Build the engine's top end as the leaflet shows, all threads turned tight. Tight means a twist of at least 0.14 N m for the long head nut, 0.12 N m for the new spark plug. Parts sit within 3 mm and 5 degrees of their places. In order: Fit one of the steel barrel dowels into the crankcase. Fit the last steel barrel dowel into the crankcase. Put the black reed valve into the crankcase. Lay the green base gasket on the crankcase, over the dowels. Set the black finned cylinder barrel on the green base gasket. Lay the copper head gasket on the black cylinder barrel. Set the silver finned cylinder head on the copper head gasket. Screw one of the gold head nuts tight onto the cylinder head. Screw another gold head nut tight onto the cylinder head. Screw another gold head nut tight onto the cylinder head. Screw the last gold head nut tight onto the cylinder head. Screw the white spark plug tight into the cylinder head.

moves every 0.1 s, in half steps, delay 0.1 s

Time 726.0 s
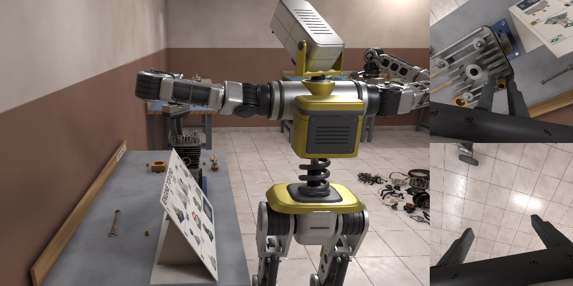C519 R661579593500600501449499586100e700550538 L459601567500600500446499416022e448541496

L500500500500382500500
L500500500500382500500
L500500500500380500500
L500500500502380501500
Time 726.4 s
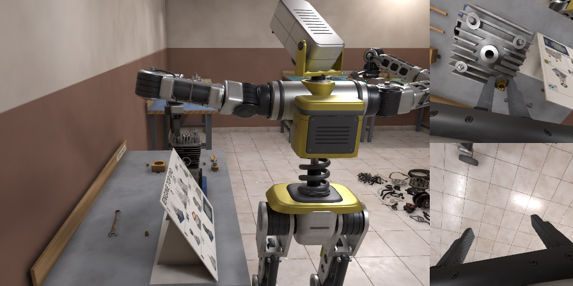C519 R661579593500600501449499586100e700550538 L459601567500600499530499404022e449540496

L500500500502380501500
L502500501500380500500e499502497
L500500500500382500500
L500500500500382500500
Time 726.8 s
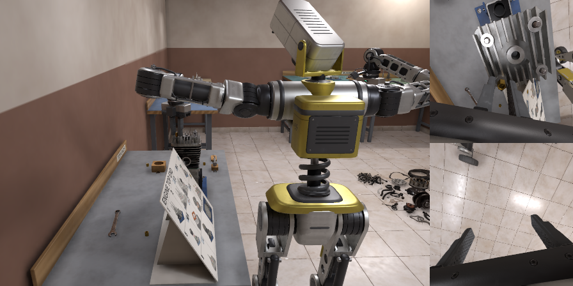C519 R661579593500600501449499586100e700550538 L460601567500600500592500462022e449539496

L500500500500380500500
L500500500500380500500
L500500500500380500500
L500500500500380500500
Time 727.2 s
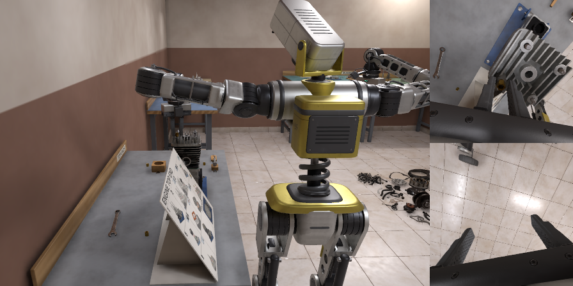C519 R661579593500600501449499586100e700550538 L460601567500600500589500546022e449538496

L500500500500382500500e500500500
L500500500500382500500
L500500500500380500500
L500500500500380500500
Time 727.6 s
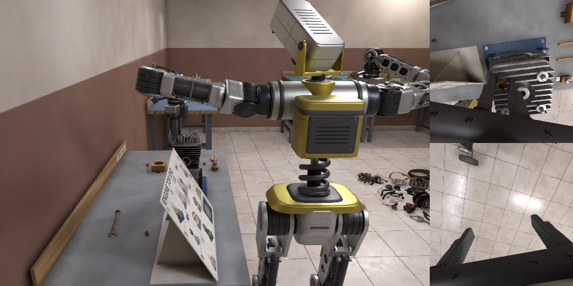C519 R661579593500600501449499586100e700550538 L459601567500600500522500598022e449537496

L500500500500388500500
L500500500500430500500
L500500500500474500478
hold
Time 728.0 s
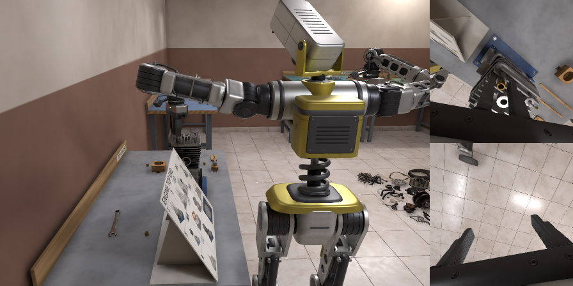C519 R661579593500600501449499586100e700550538 L459601567500600500451500587022e449535496

hold
L500500500500500500500
L500500500500508500500
L500500500500548500500
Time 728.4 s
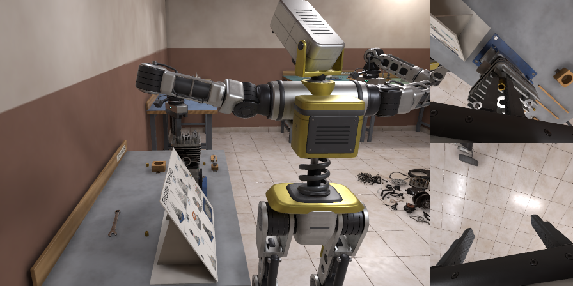C519 R661579593500600501449499586100e700550538 L460601566500600500449500586012e449535496

L500500500500592500500
L500500500500614500500e497512497
L500500500500618500500
L500500500500618500500
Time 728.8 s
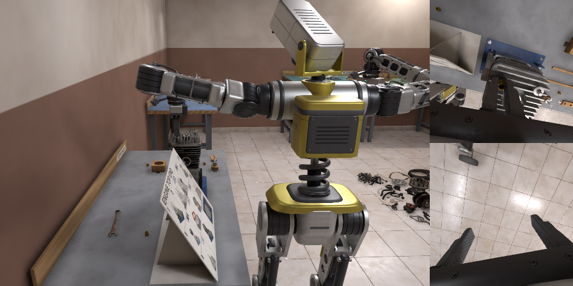C519 R661579593500600501449499586100e700550538 L460601566500600500502500600012e449536496

L500500500500618500500
L500500500500618500500
L500500500500618500500
L500500500500618500500
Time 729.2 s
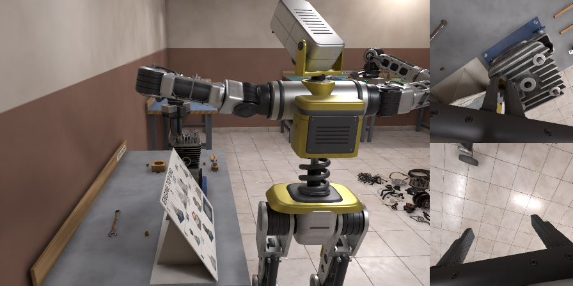C519 R661579593500600501449499586100e700550538 L460601566500600500577500563012e449538496

L500500500500618500500
L500500500500618500500
L500500500500618500500
L500500500500618500500e498510499
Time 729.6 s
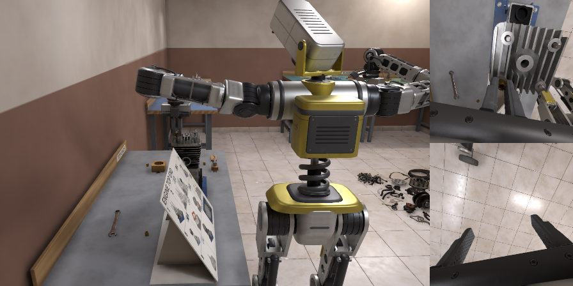C519 R661579593500600501449499586100e700550538 L460601567500600500598500483012e449538496

L500500500500618500500
L500500500500618500500
L500500500500618500500
L500500500500618500500
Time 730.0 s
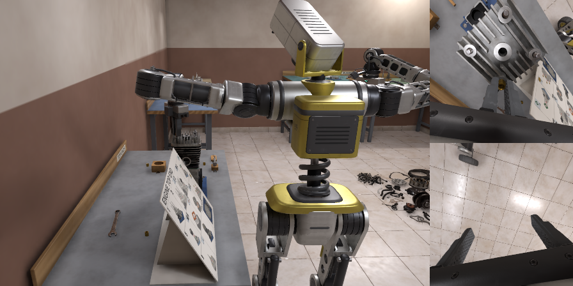C519 R661579593500600501449499586100e700550538 L460601566500600500551500414012e449539496

L500500500500618500500
L500500500500618500500
L500500500500620500500
L500500500500620500500
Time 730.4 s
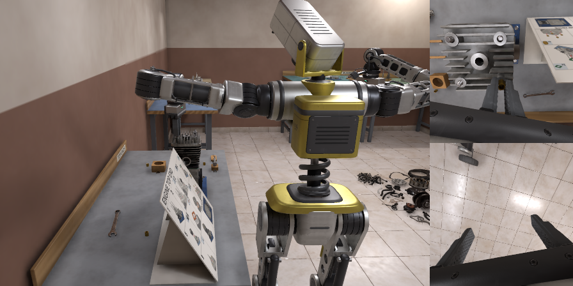C519 R661579593500600501449499586100e700550538 L460602566500600500468500405012e449540496

L500500500500618500500
L500500500500618500500e498510499
L500500500500610500500
L500500500500570500500
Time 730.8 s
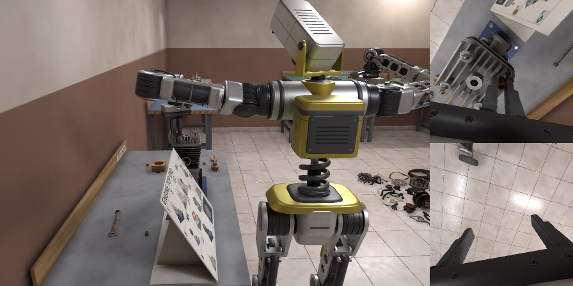C519 R661579593500600501449499586100e700550538 L460602566500600500407500464012e448541495

L500500500500526500500
hold
L500500500500500500500
L500500500500500500510
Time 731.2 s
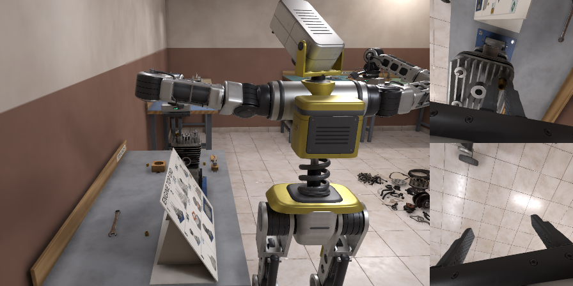C519 R661579593500600501449499586100e700550538 L460602566500600500400500494012e448541495

hold
hold
hold
L500500500500492500500
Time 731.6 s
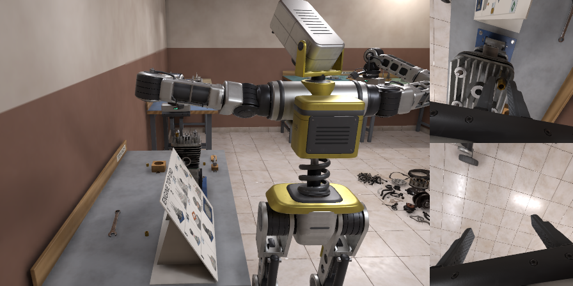C519 R661579593500600501449499586100e700550538 L460602566500600500400500494022e448541495

L500500500500452500500
L500500500500408500500
L500500500500386500500
L500500500500382500500
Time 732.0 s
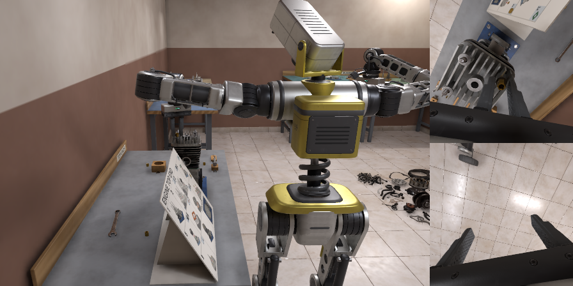C519 R661579593500600501449499586100e700550538 L460602567500600500412500452022e448541495

L500500500500380500500
L500500500500380500500
L500500500500380500500e499504502
L500500500500380500500
